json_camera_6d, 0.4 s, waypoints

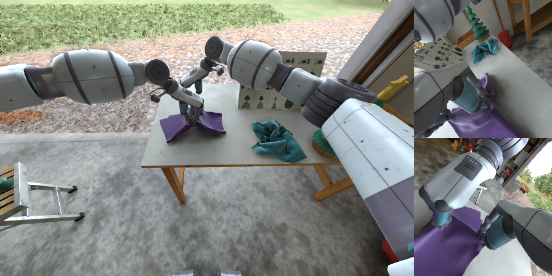R -75 -193 732, -3 62 79, -99 6 -8, 0, tips 22 53 151, 30 63 155, 7 56 152. L -62 -86 670, 1 62 79, -99 8 -6, 0, tips 21 -42 154, 30 -59 154, 7 -57 153. Base. Head 0 52. Camera 564, 0 -62 -78
{"right": {"position": [-0.075, -0.193, 0.732], "rotation": [0.102, 0.783, -0.613, -0.994, 0.064, -0.084], "gripper": 0.000, "thumb": [0.022, 0.053, 0.151], "index": [0.030, 0.063, 0.155], "middle": [0.007, 0.056, 0.152]}, "left": {"position": [-0.062, -0.086, 0.670], "rotation": [0.100, 0.784, -0.613, -0.995, 0.083, -0.057], "gripper": 0.000, "thumb": [0.021, -0.042, 0.154], "index": [0.030, -0.059, 0.154], "middle": [0.007, -0.057, 0.153]}, "base": [0.000, 0.000, 0.000], "head": [-0.001, 0.901]}

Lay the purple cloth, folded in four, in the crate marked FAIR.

{"right": {"position": [-0.076, -0.189, 0.734], "rotation": [0.102, 0.782, -0.614, -0.994, 0.064, -0.084], "gripper": 0.000, "thumb": [0.026, 0.079, 0.138], "index": [0.029, 0.041, 0.143], "middle": [0.007, 0.050, 0.148]}, "left": {"position": [-0.062, -0.085, 0.670], "rotation": [0.100, 0.782, -0.615, -0.995, 0.084, -0.056], "gripper": 0.000, "thumb": [0.025, -0.080, 0.137], "index": [0.028, -0.037, 0.143], "middle": [0.007, -0.049, 0.148]}, "base": [0.000, 0.000, 0.000], "head": [-0.001, 0.900]}
